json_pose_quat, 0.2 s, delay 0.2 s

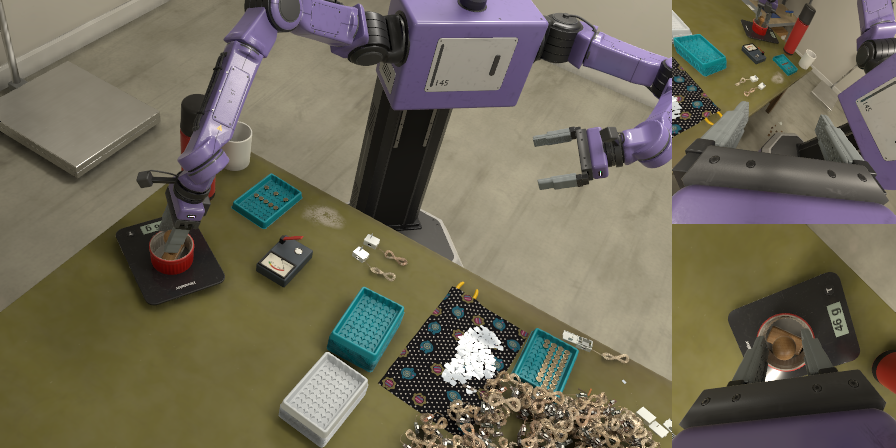R 421 -712 91, 4 -33 -94, -99 -12 0, 48. L 459 38 281, -32 -82 -47, -94 21 28, 94. Camera 1382 -736 1168, -65 25 -72, 22 97 14
{"right": {"position": [0.421, -0.712, 0.091], "rotation": [0.111, 0.737, -0.654, 0.124], "gripper": 0.048}, "left": {"position": [0.459, 0.038, 0.281], "rotation": [0.467, 0.589, -0.622, 0.219], "gripper": 0.094}}

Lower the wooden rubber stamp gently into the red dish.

{"right": {"position": [0.420, -0.705, 0.168], "rotation": [0.111, 0.737, -0.654, 0.125], "gripper": 0.090}, "left": {"position": [0.459, 0.039, 0.281]}}
